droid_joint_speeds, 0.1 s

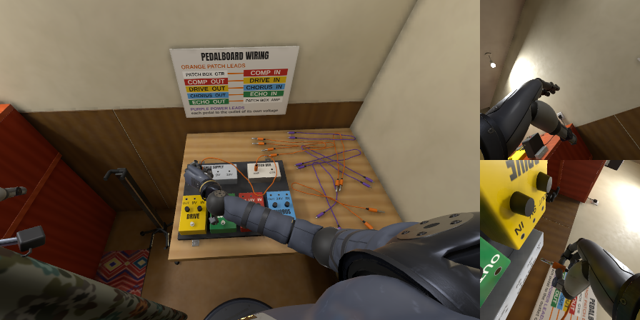R joints 16 14 -46 85 -46 -36 -3, 615 -88 123, 81 -47 -35, 52 86 3, 2, tips 19 34 106, 19 57 108, 7 46 62, -10 43 55, -22 42 50. L joints -5 41 1 139 -11 -40 49, 521 285 436, 87 0 -50, -50 0 -87, 96, tips 15 12 123, 21 -106 124, 4 -106 125, -13 -107 122, -28 -104 102. Torso joints 862. Base. Head -23 51. Camera 120 -30 748, 58 -25 -77, -40 -92 0

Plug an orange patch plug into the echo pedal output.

[0.00, 0.00, 0.00, 0.00, 0.00, 0.00, 0.00, 1.00, 0.000, 0.000, 0.000, 0.000, 0.000, 0.000, 0.000, 0.000, 0.000, 0.000, 0.000, 0.000, 0.000, 0.000, 0.000, 0.00, 0.00, 0.00, 0.00, 0.00, 0.00, 0.00, 0.00, 0.000, 0.000, 0.000, 0.000, 0.000, 0.000, 0.000, 0.000, 0.000, 0.000, 0.000, 0.000, 0.000, 0.000, 0.000, 0.000, 0.000, 0.000, 0.00, 0.00, 0.00]
